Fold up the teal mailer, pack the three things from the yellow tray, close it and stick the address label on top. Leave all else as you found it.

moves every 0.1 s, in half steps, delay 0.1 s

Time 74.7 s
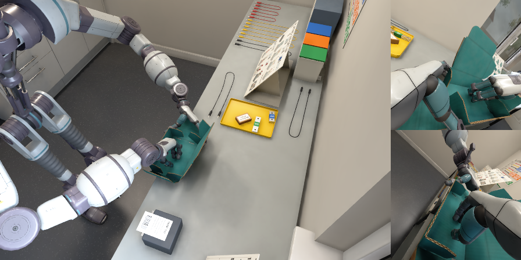C553 R466770414522597494546496589025t517536652i529580653m506583654e363703318 L478769442461540417409500542119t520533641i529345634m506350640e405710579

Lt501494503
L505504496t501494503i500502501
hold
Lt500497501i500501500
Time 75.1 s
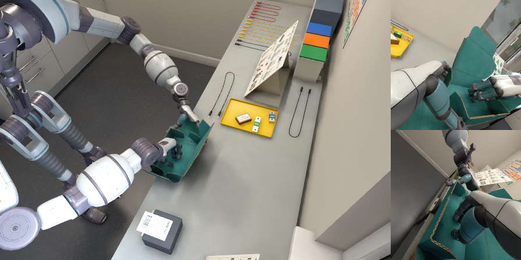C553 R466770414522597494546496589025t517536652i529579653m506583654e363703318 L478769442461540417409500542119t521529643i530347635m506351641e406710579

Lt500501499i500498499m500499500
Lt499501499i501499500
Lt499499501i501501502m500501501
Lt500496502i501503503m500502502
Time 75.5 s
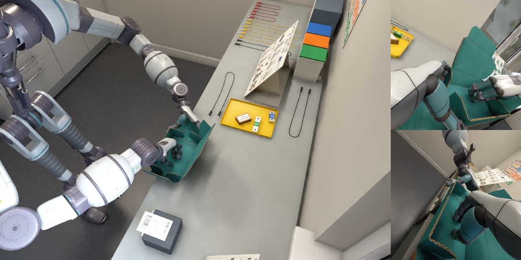C553 R466770414522597494546496589025t517536652i529580653m506583654e363703318 L478769442462540417409500542119t521529642i530345635m506351641e405710579

Lt500495503
L500504500t501493503i500503502m500502501
L497504500
L494504499i499503501
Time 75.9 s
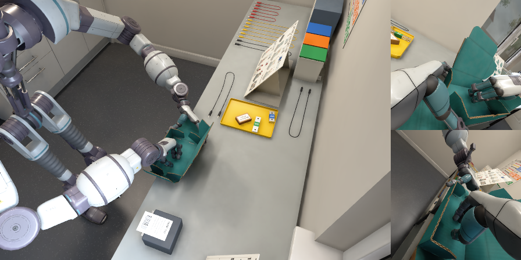C553 R466770414522597494546496589025t517536652i529579653m506583654e363702318 L478769443462540417409500542119t521527644i530347637m506353642e405710579

L496502501502498499500t500496502i499504502m500501501
L497504500t500496502i500504502m500502501
L502504499t500496502i500504502
L503504498t501495502i500504502m500502501
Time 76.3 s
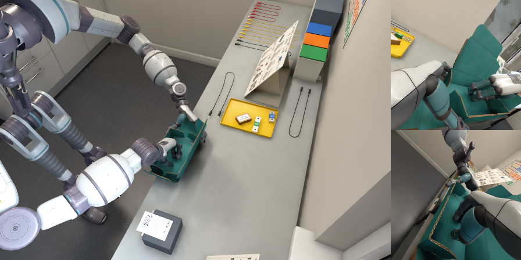C553 R466770414522597494546496589025t517536652i529579653m506583654e363703318 L477769443463541417409500541119t520523646i530349638m506355643e405709580

L505502496t500495502
L505502496t500494502i500504503m500502501
L506504495t500493502i500505503m500502501
Lt501492502i500506503m500503501
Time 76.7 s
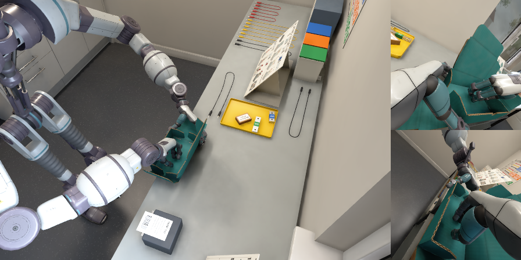C553 R466770414522597494546496589025t517536652i529579653m506583654e363703318 L477769443463541417409500541119t520520647i530352639m506357644e405710580

L505504496t500492502i500506503m500503501
L505502496t500492502i500505503
L506502495t500492502i500505503m500502501
Lt500491503i500505503m500503501
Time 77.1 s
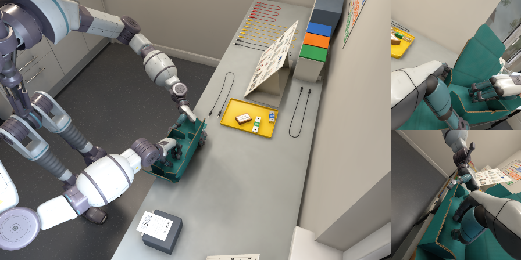C553 R466770414522597494546496589025t517536652i529579653m506583654e363703318 L478769442463541417409500541119t521516647i529356641m506360645e405710580

Lt500489504i500506503m500503502
Lt500488504
Lt500487504m500503502
L505504496t500486503i501504502
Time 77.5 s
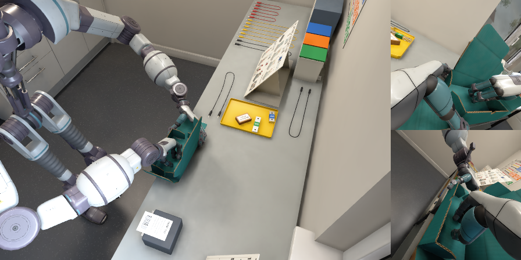C553 R466770414522597493546496589025t517536652i529579653m506583654e363703318 L478769442463541417409500541119t520516648i529359643m506362647e405710579

Lt500486503m500504502
Lt500486503m500505502
Lt500485504i500503502
Lm500505502
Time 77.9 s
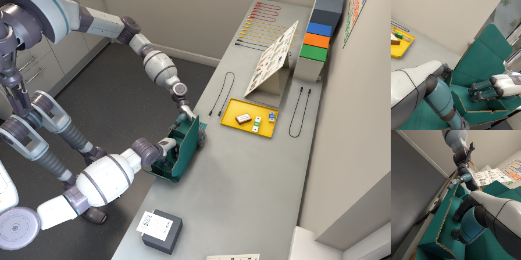C553 R466770414522597493546496589025t517536652i529579653m506583654e363703318 L478769442463541417409500541119t521515649i530361645m506363649e405710579

Lm500505502
Lt500483503m500506502
Lm500507502
Li500502501
